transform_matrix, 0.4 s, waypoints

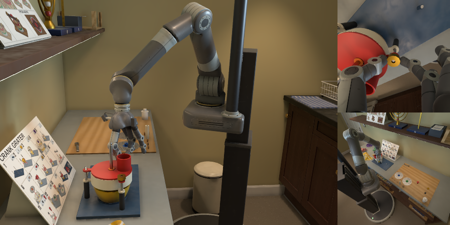R 333 453 153, -5 10 -99, -31 -95 -8, 24, tips 0 -26 176, 30 95 176, 0 22 177, -30 96 176. Base. Camera -135 1534 672, 24 -93 -28, -96 -26 3
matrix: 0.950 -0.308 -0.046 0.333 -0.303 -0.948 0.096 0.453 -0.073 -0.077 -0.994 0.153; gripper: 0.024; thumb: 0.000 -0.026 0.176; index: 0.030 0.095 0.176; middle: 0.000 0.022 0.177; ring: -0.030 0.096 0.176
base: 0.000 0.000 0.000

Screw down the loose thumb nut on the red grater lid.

matrix: 0.950 -0.311 -0.045 0.333 -0.305 -0.947 0.102 0.453 -0.074 -0.083 -0.994 0.153; gripper: 0.009; thumb: 0.000 -0.014 0.172; middle: 0.000 0.007 0.173; ring: -0.030 0.094 0.176
